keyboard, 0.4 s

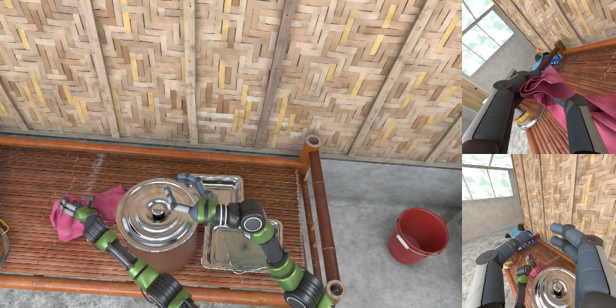R -84 1009 630, -78 -4 62, 62 0 78, 35, tips 0 -27 146, 12 26 147, -12 26 146. L -564 1496 836, -86 5 51, 38 74 56, 0, tips 0 6 144, 12 -6 147, -12 -8 148. Camera 1783, 6 80 60, 100 -7 0

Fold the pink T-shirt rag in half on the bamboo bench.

R> x1 L> a3 f4 s2 i6 q2 l4
